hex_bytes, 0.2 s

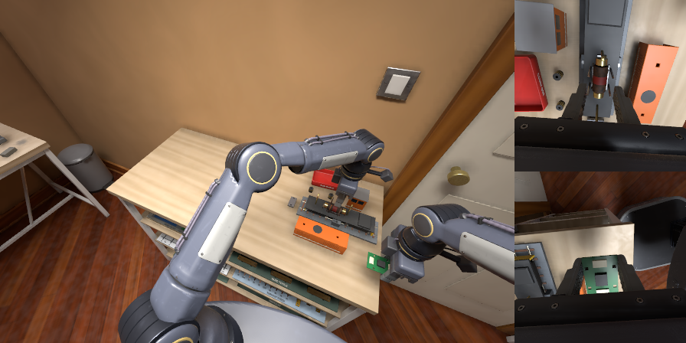R 336 566 198, 0 100 0, -42 0 -91, 45. L 273 565 419, 0 100 0, -42 0 -91, 37. Base. Camera 682, 0 72 69, 100 0 0

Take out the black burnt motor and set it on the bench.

800800800800800800AAC7F37FD8CB800800800AAC800800800
